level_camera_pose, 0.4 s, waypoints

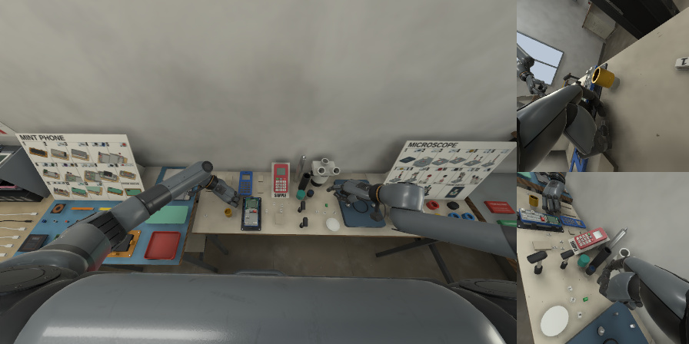R 333 624 290, -1 100 -1, -55 0 84, 0, tips 36 77 94, 30 110 121, 6 40 65, -13 37 60. L -118 753 358, 31 91 27, -76 7 65, 6, tips 18 -30 108, 25 -62 109, 6 -44 75, -13 -40 66. Base. Camera 757, 0 83 56, 100 0 0
R583656322499600499445500584000t500500500i500500500m500500500r500500500 L470688340531591527424507565006t500500500i500500500m500500500r500500500 B500500500

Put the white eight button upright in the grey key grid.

R583656322499600499446500584000t500501500r500499500 L471688340531591527424507565000t500494500i500509500m500500499
